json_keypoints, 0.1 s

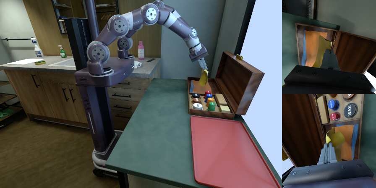R 619 82 181, 51 -1 -86, -86 3 -51, 3. L 628 256 177, 49 -2 -87, 87 -2 49, 2. Base. Camera 453 -807 431, -25 86 -45, 97 26 -4
{"right": {"points": [558.2, 83.6, 284.5, 628.8, 81.8, 186.8, 609.3, 82.4, 175.3]}, "left": {"points": [568.8, 258.2, 281.6, 637.3, 256.0, 182.4, 617.9, 256.4, 171.5]}, "base": [0.0, 0.0, 0.000]}

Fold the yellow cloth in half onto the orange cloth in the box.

{"right": {"points": [583.1, 81.9, 275.1, 658.3, 80.4, 181.0, 641.7, 80.9, 169.9]}, "left": {"points": [594.4, 258.5, 273.1, 667.8, 256.5, 177.6, 651.0, 256.9, 166.8]}, "base": [0.0, -0.1, 0.000]}
